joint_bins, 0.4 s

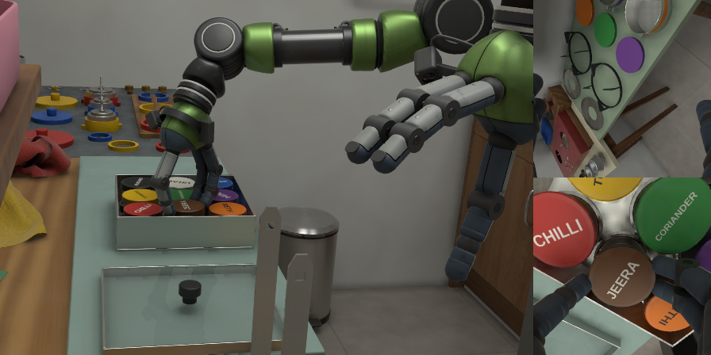R joints 13 -6 90 35 -64 115, 457 -250 75, -2 0 -100, -75 -67 1, 50, tips 0 -35 145, 12 33 146, -12 33 146. L joints 26 -23 138 0 -111 0, 369 360 286, 62 31 -72, -65 -31 -69, 126, tips 0 75 145, 12 -74 147, -12 -74 147. Torso joints 826. Base. Camera 593 815 457, -22 -93 -30, -97 21 7

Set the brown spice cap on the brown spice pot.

128 128 128 128 128 127 73 128 120 129 128 134 129 128 133 129 128 128 128 128 128 128 255 128 128 128 128 128 128 128 128 128 128 128 128 128
